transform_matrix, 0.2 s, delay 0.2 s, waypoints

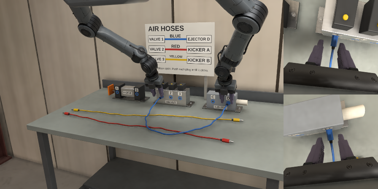R 520 -298 927, 45 1 -89, 3 -100 1, 36. L 504 86 926, 45 3 -89, 5 -100 0, 36. Base. Camera -869 -630 1420, 82 49 -30, 50 -87 -6
right matrix: 0.894 0.031 0.446 0.520 0.030 -0.999 0.009 -0.298 0.446 0.005 -0.895 0.927; gripper: 0.036
left matrix: 0.892 0.049 0.449 0.504 0.043 -0.999 0.025 0.086 0.450 -0.003 -0.893 0.926; gripper: 0.036
base: 0.000 0.000 0.000

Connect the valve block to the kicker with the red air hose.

right matrix: 0.893 -0.065 0.445 0.491 -0.056 -0.998 -0.033 -0.301 0.446 0.005 -0.895 0.944
left matrix: 0.895 0.054 0.442 0.476 0.049 -0.999 0.022 0.118 0.442 0.002 -0.897 0.943
